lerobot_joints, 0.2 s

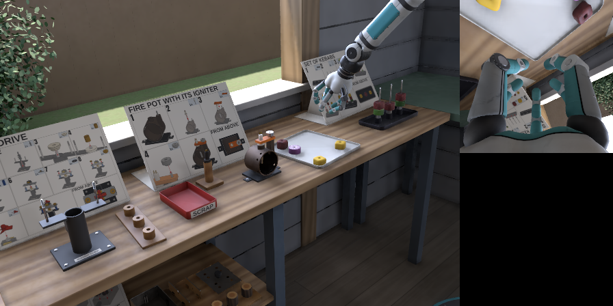R joints 13 36 100 1 12 3, 720 -148 157, 50 -11 -86, 82 -26 51, 53, tips 0 -34 146, 33 -10 147, 20 28 147, -20 28 146, -33 -11 146. Torso joints 731. Base. Camera 47 1325 665, 57 -72 -40, -80 -59 -7
{"j1.pos": 12.7, "j2.pos": 36.0, "j3.pos": 100.5, "j4.pos": 0.6, "j5.pos": 12.4, "j6.pos": 3.4, "grip.pos": 33, "thumb_x.pos": 0.0, "thumb_y.pos": -34.1, "thumb_z.pos": 146.3, "index_x.pos": 32.5, "index_y.pos": -10.5, "index_z.pos": 146.5, "middle_x.pos": 20.3, "middle_y.pos": 28.0, "middle_z.pos": 146.6, "ring_x.pos": -20.4, "ring_y.pos": 27.7, "ring_z.pos": 146.1, "little_x.pos": -33.0, "little_y.pos": -11.0, "little_z.pos": 146.0, "t1.pos": 730.7, "forward.pos": 0.0, "left.pos": 0.0, "turn_left.pos": 0.0}

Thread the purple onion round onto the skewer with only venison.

{"j1.pos": 8.0, "j2.pos": 40.1, "j3.pos": 96.0, "j4.pos": 1.4, "j5.pos": 15.6, "j6.pos": 5.4, "grip.pos": 33, "thumb_x.pos": 0.0, "thumb_y.pos": -34.2, "thumb_z.pos": 146.3, "index_x.pos": 32.7, "index_y.pos": -10.4, "index_z.pos": 146.5, "middle_x.pos": 20.4, "middle_y.pos": 28.1, "middle_z.pos": 146.5, "ring_x.pos": -19.9, "ring_y.pos": 27.7, "ring_z.pos": 146.0, "little_x.pos": -33.1, "little_y.pos": -11.1, "little_z.pos": 146.0, "t1.pos": 730.7, "forward.pos": 0.1, "left.pos": 0.0, "turn_left.pos": 0.0}
